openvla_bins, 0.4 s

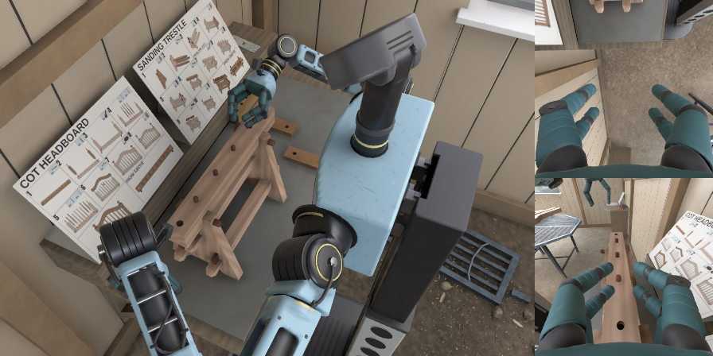R -69 -157 1163, -49 84 -23, -85 -42 31, 26, tips 19 -21 131, 19 21 131, -19 21 131, -19 -21 131. L -221 213 852, -8 56 82, 89 42 -19, 72, tips 19 44 131, 19 -44 131, -19 -44 131, -19 44 131. Base. Camera 1201, 0 -60 -80

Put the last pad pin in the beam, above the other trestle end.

142 71 162 93 134 175 59 128 128 128 128 128 128 128 128 128 128 128 128 128 128 128 128 128 128 166 128 128 128 128 128 128 128 128 128 128 128 128 128 128 128
